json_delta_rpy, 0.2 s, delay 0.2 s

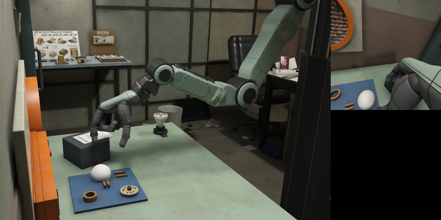R 776 150 109, 22 35 -91, 85 -52 1, 47, tips 20 11 149, 19 102 150, 7 52 90, -13 49 80. Base. Camera 863 1085 490, -26 -92 -29, -96 26 2

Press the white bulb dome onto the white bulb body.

{"arm": {"position": {"x": 0.9, "y": 1.2, "z": -3.9}}}
